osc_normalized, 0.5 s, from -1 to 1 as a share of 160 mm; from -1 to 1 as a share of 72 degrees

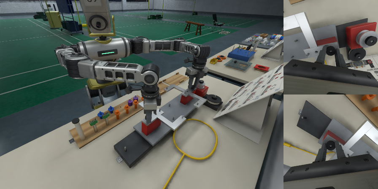R 537 38 146, 0 0 -100, -89 45 0, 28. L 438 405 147, 0 0 -100, 19 98 0, 28. Base. Camera 879 -180 559, -72 38 -58, 47 88 1

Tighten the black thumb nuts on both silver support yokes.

[-0.003, 0.001, 0.000, 0.000, 0.000, -0.007, 0.31, 0.000, 0.000, 0.006, 0.000, 0.000, -0.007, 0.29, 0.000, 0.000, 0.000]
